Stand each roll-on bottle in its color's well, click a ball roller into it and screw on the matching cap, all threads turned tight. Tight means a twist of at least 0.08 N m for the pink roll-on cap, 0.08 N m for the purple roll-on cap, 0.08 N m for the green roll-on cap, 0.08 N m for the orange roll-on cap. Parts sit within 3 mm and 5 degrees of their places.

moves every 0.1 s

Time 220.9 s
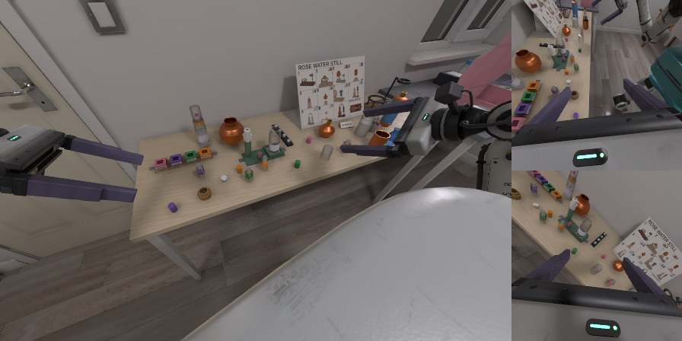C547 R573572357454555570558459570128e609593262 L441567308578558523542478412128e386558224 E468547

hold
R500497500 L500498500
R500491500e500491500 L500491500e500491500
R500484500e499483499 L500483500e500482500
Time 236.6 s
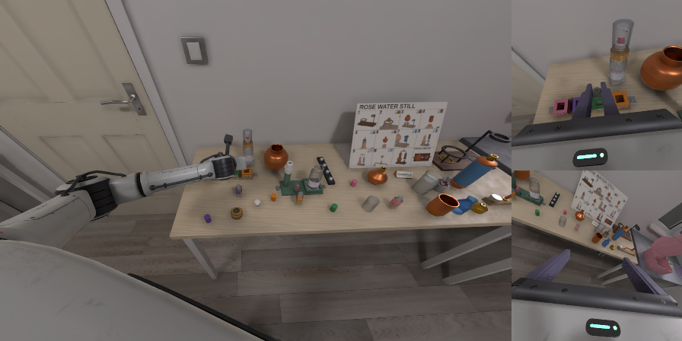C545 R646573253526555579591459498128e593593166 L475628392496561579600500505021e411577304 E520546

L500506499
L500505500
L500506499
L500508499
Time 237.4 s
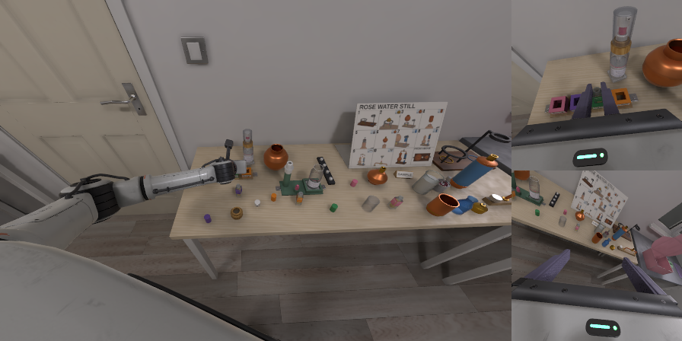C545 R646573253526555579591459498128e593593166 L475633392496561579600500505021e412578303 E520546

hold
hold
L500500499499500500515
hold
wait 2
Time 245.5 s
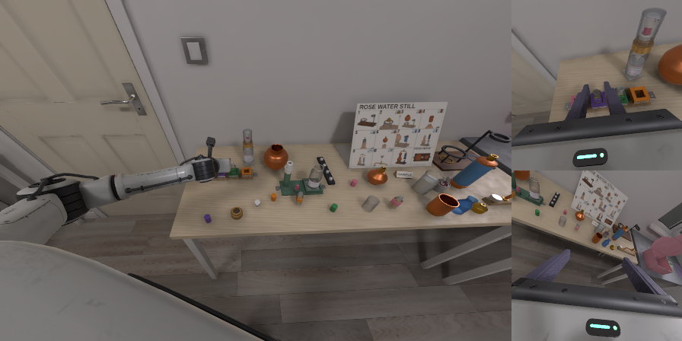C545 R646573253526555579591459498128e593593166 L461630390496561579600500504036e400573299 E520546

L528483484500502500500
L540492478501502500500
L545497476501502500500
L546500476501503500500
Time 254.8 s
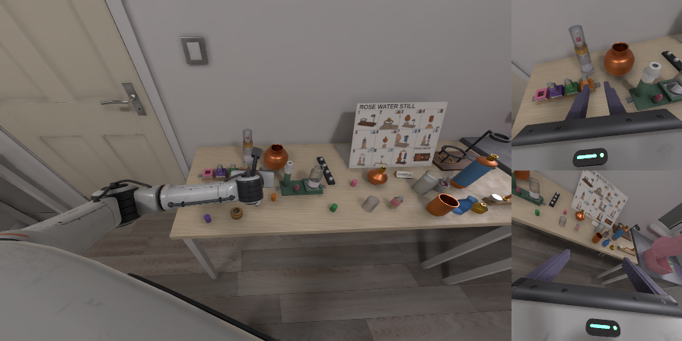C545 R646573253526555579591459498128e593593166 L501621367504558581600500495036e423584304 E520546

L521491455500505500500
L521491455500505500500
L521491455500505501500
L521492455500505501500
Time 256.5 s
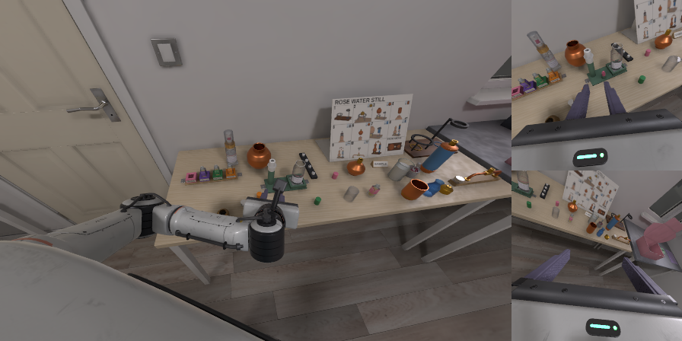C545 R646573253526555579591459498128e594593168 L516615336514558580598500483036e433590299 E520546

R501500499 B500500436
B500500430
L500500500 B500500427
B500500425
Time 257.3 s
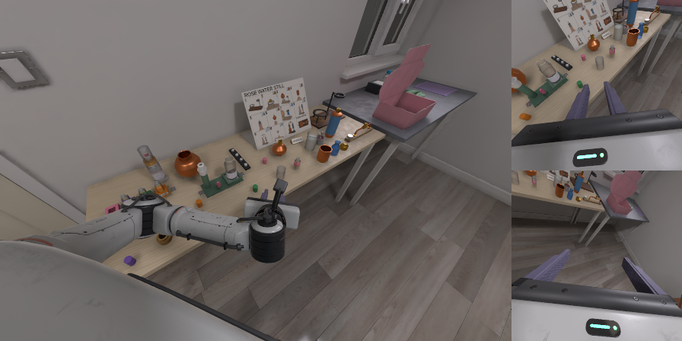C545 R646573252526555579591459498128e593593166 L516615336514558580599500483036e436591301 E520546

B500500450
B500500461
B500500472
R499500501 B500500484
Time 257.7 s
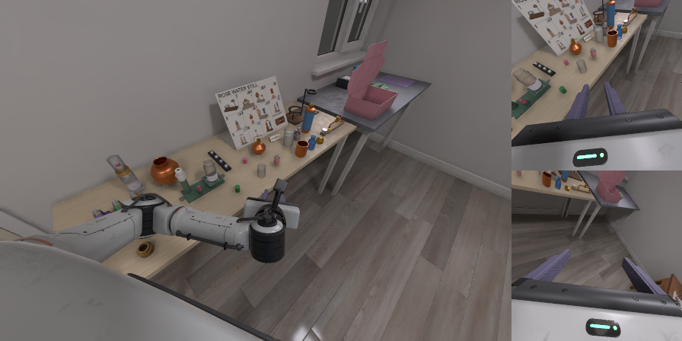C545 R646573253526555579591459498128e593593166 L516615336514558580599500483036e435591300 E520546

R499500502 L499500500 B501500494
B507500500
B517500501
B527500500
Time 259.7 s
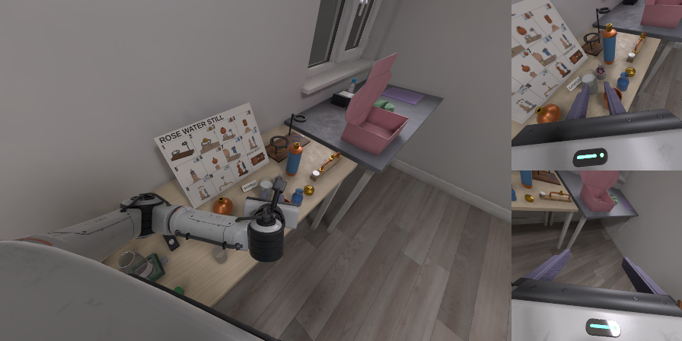C545 R646573253526555579591459498128e593593165 L515615336514558580599500483036e435590300 E520546

B514500501
B505500502
B500500509
B499500524
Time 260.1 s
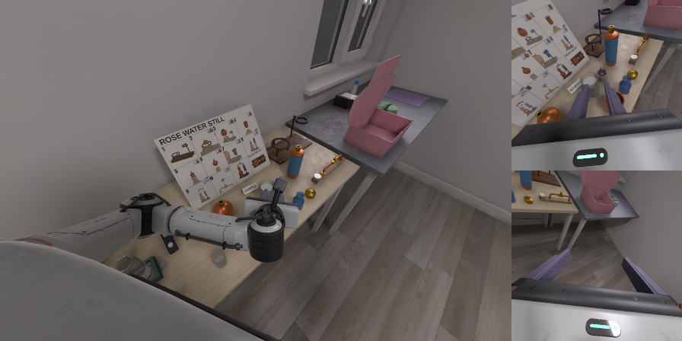C545 R646573253526555579591459498128e592593165 L515614336514558580599500483036e436590302 E520546

R500500501 B500500540
R500500502 B500500553
L499500500 B501500562
R499500501 B501500567
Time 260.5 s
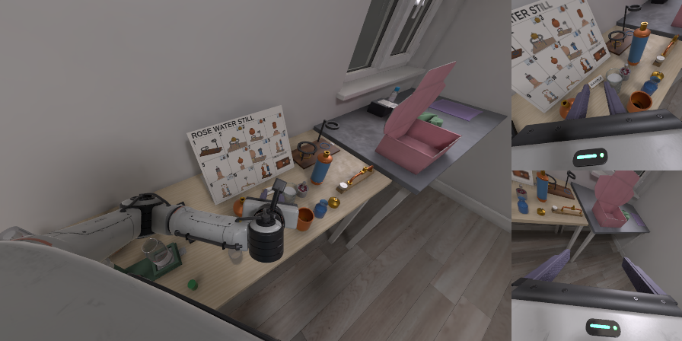C545 R646573253526555579591459498128e592593163 L515614336514558580598500483036e437590302 E520546

B500500567
B500500563
B500500555
B500500544
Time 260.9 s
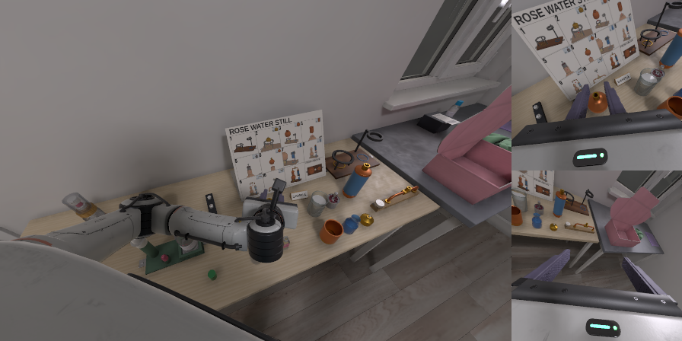C545 R646573253526555579591459498128e592593164 L515615336514558580598500483036e436590302 E520546

R500500499 B500500529
B500500513
R501500498 L501500500
hold
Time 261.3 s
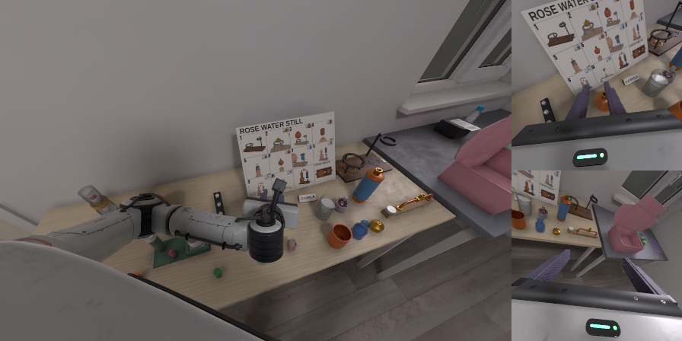C545 R646573253526555579591459498128e593593166 L515615336514558580598500483036e435590301 E520546

hold
hold
L501501497499503500510
L502503493499507500500
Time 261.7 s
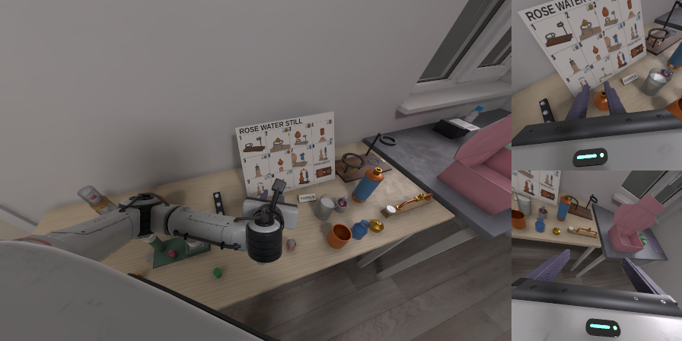C545 R646573253526555579591459498128e593593166 L516615335515558580598500481036e434590301 E520546

L503505488498512501500
L504505486498515501500
L504505484497516501500
L504506483497517501500
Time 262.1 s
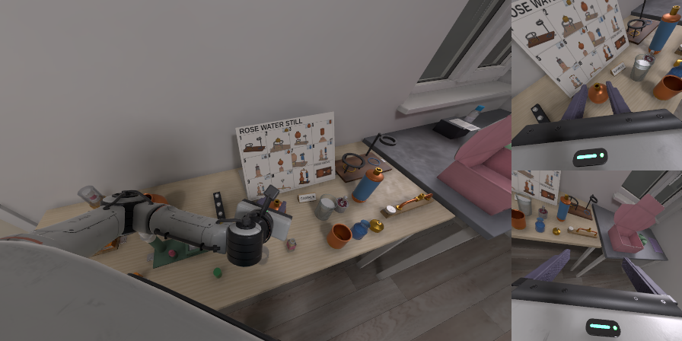C545 R646573253526555579591459498128e593593166 L518617328533562571591500458046e426588301 E520546

L505506483497517501500
L505506483497517501500
L505506483497517501500
L504506483498517502500
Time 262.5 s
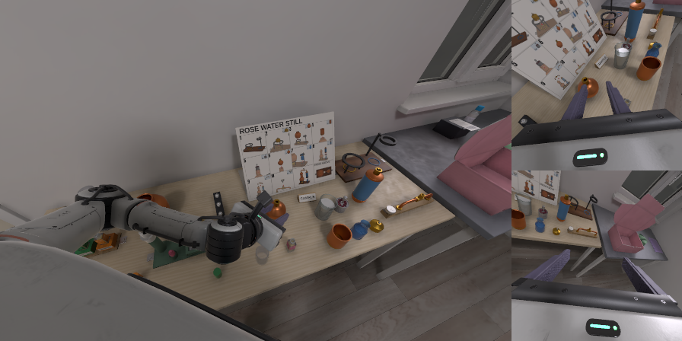C545 R646573253526555579591459498128e593593166 L519620322547565560579500438046e416583301 E520546

L504506484498517502500
L505506484498517502500
L505507484498517502500
L504507484498517502500
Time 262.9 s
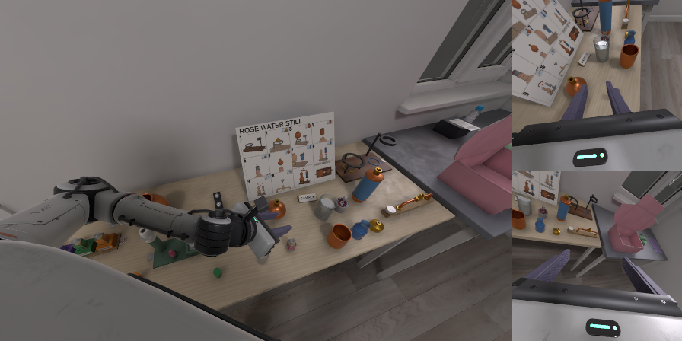C545 R646573253526555579591459498128e593593166 L522623313560568542558500418046e409577302 E520546

L504507483498517503500
L505507483498517503500
L505508484498516503500
L504508485499516502500
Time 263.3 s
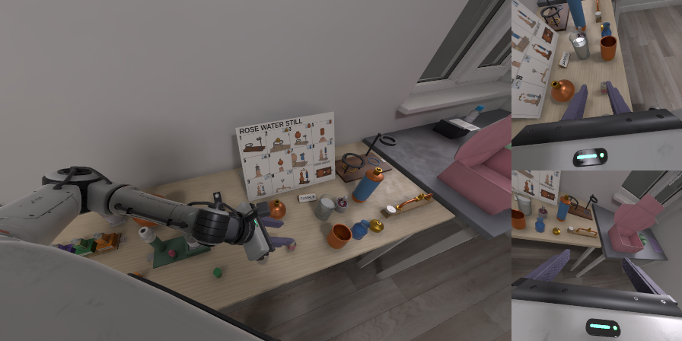C545 R646573253526555579591459498128e593593166 L524626306565572525535500406046e407572304 E520546

L503509488499513502500
L502508492499508501500
L501505496
L500502499500501500500
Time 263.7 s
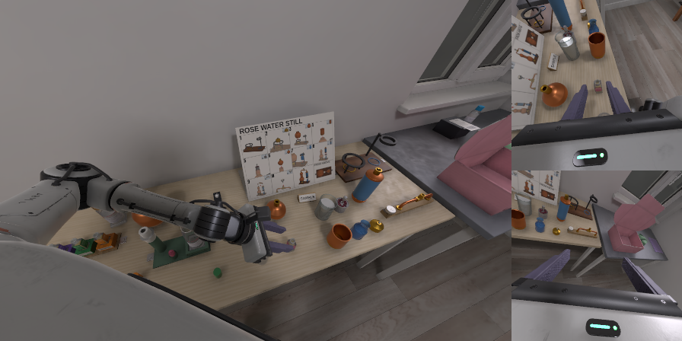C545 R646573253526555579591459498128e593593166 L525629303566573517525500403046e407569305 E520546

hold
hold
L503504500500500501500
L506510500500501501500
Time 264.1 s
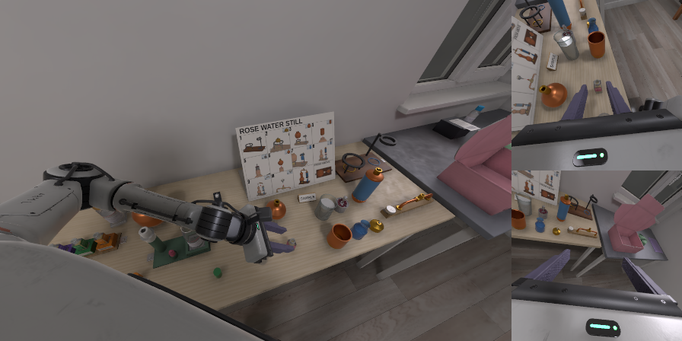C545 R646573253526555579591459498128e593593166 L526630303566573517524500403046e408570306 E520546

L510516501
L512519502500501500500
L511517502500501500500
L509514502500501500500
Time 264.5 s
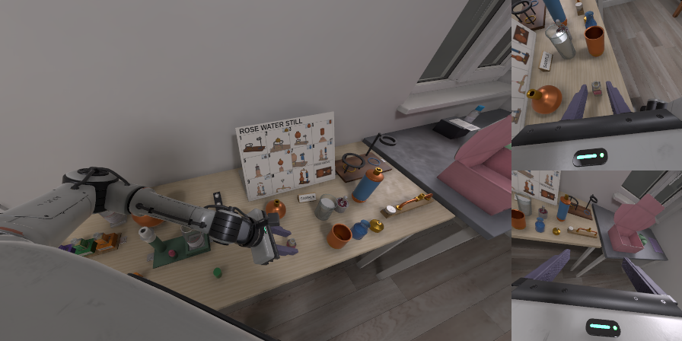C545 R646573253526555579591459498128e593593166 L530638304566573516523500403046e413574306 E520546

L507511501
L505509501500501500500
L503505501
hold
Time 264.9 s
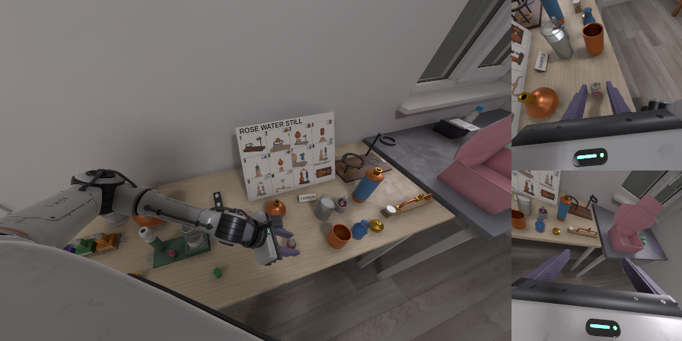C545 R646573253526555579591459498128e593593166 L532641304566573515522500402046e415575306 E520546

L500500500
L500500500500500500460
L500500500500500500460
L500500500500500500460
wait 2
L500500500500500500473
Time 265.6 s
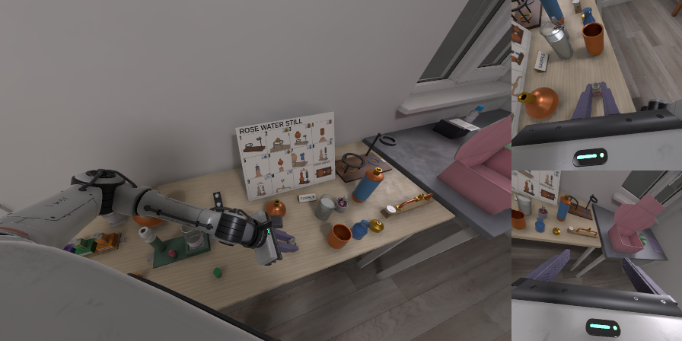C545 R646573253526555579591459498128e593593166 L532641304566573515522500402021e415575306 E520546

hold
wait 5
L500493500
L500484500
L500475500
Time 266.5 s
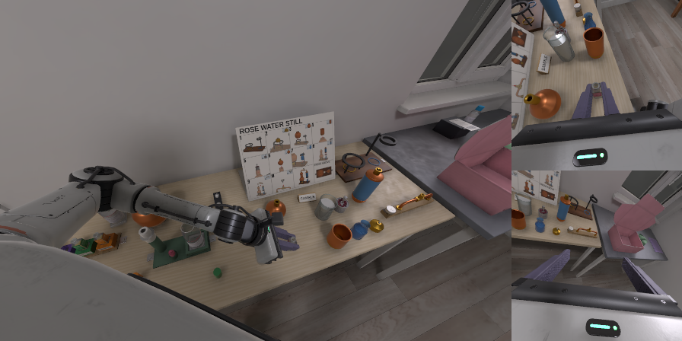C545 R646573253526555579591459498128e593593166 L532636304566573515522500402021e415574307 E520546

L500469500
L501463500
L501460500
L500467500
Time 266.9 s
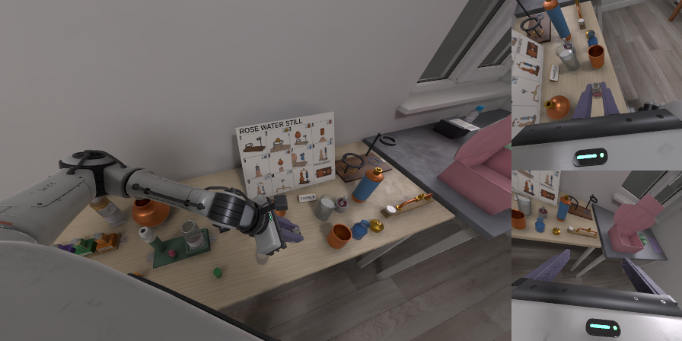C545 R646573253526555579591459498128e593593166 L532620304566573515522500402021e415566311 E520546

L500478500
L500489501
L500497500
hold
hold
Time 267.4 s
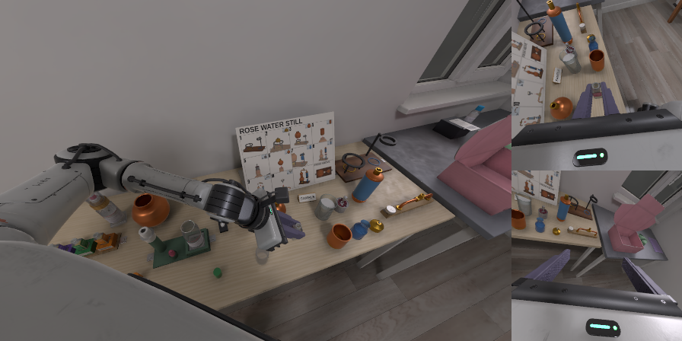C545 R646573253526555579591459498128e593593166 L532616304566573515522500402021e415563313 E520546

B500500502
B499500510
L500500500 B498500522
B497500534
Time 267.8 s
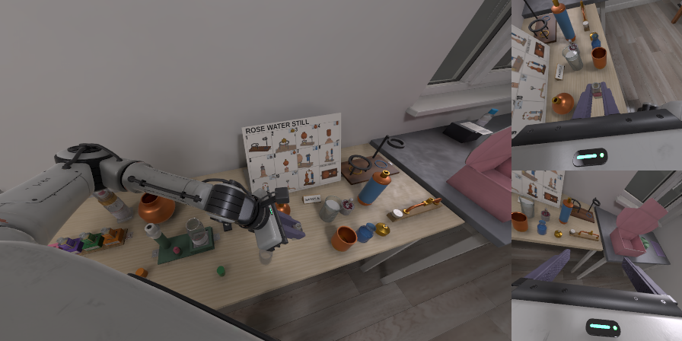C545 R646573253526555579591459498128e592593165 L532616304566573515522500402021e416563314 E520546

R499500501 B496500545
L499500500500499500500 B495500554
B494500562
R500500501 B493499568
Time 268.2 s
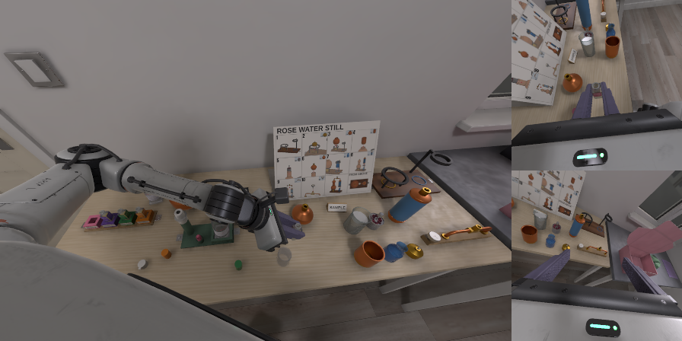C545 R646573253526555579591459498128e592593164 L532616304566573515522500403021e417563315 E520546

B493499572
L500500500 B493499575
B493500576
B493500576
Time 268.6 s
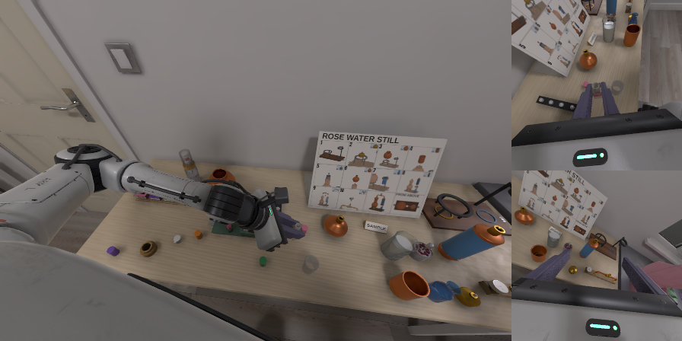C545 R646573254526555579591459498128e592593163 L532616304566573515522500403021e418563315 E520546

B493500573
B494499568
B494499562
B495500555
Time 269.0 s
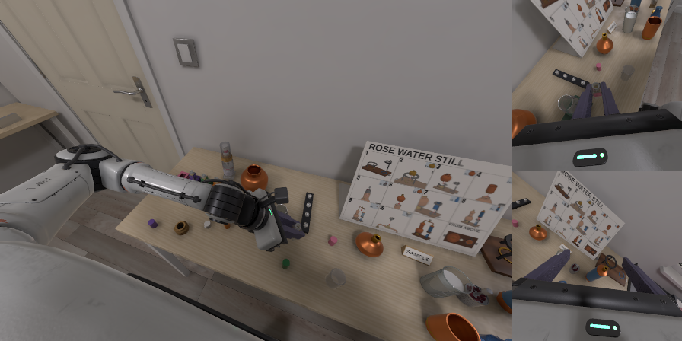C545 R646573254526555579591459498128e592593164 L532616304566573515522500403021e417563314 E520546

R500499499 B496500546
B497500535
L501500500 B498500524
R500501499 B499500513
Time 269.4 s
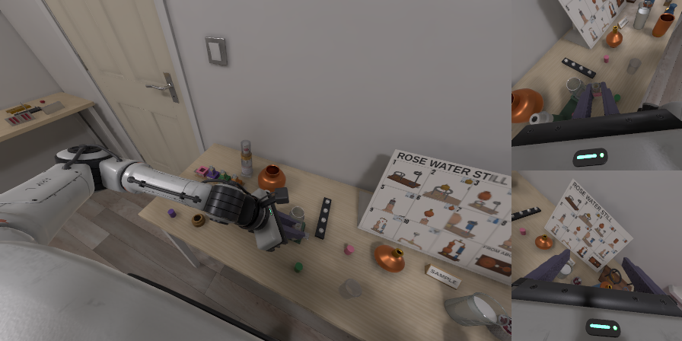C545 R646573253526555579591459498128e593593165 L532616304566573515522500403021e415563313 E520546

R500500498 L501500500
hold
hold
hold
hold
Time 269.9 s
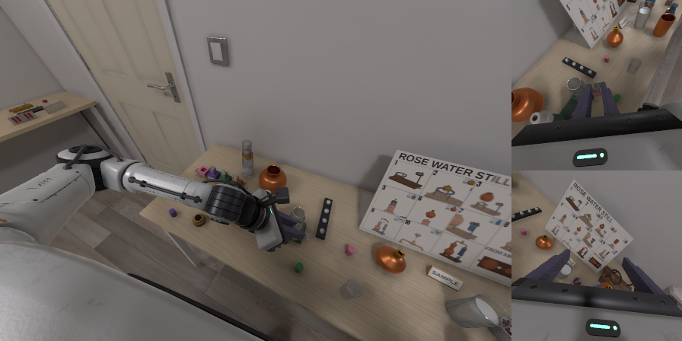C545 R646573253526555579591459498128e593593166 L532616304566573515522500403021e415563313 E520546

L494494506500498500500
L486488513500496500500
L478481521500494500500
L473476527500493500500
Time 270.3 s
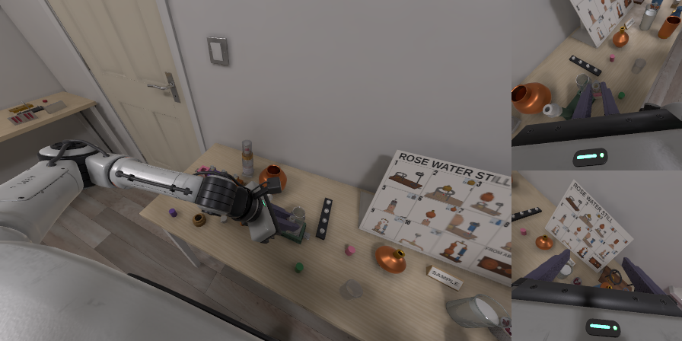C545 R646573253526555579591459498128e593593166 L527611310565573519528500404021e409559311 E520546

L470474530500492500500
L470473530500491500500
L469473530500491500500
L469474531500491500500
